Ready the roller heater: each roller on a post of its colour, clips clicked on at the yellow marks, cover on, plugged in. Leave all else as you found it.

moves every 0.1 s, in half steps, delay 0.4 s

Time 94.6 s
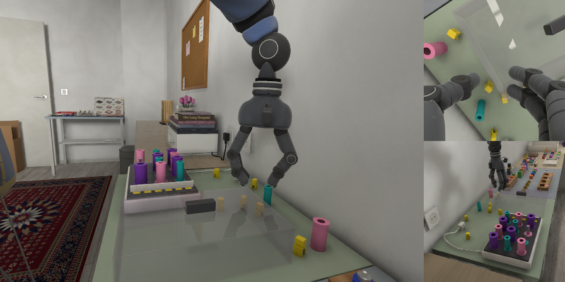C511 R530545368498600500403498523040t500468676i515530678m485530678e460432289

R554516477501498498500
R537510485e519530515
R519504492e513524507
Re507514504
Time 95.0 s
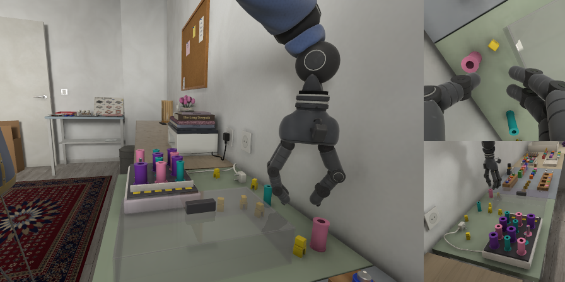C511 R550551359498600500402498522040t500468676i515530678m485530678e464436295

hold
hold
hold
hold
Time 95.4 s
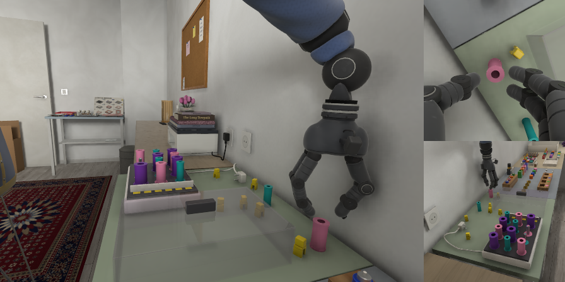C511 R559554355498600500402498521040t500468676i515530678m485530678e468441298

R498508501498498499500t500501500i500498500m500499500
R496520501t500506499i500495499m500495499
R496526501t500501500i500498500m500499500
R498526501t500506499i500494499m500495499
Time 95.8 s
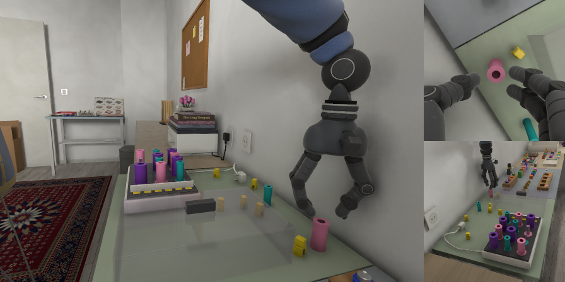C511 R559554355499600500402499521040t500468676i515530678m485530678e468441298

R498522501t500499500i500500501m500501500
R498516501t500505499i500496499m500497499
Rt500498501i500502500m500501501
hold
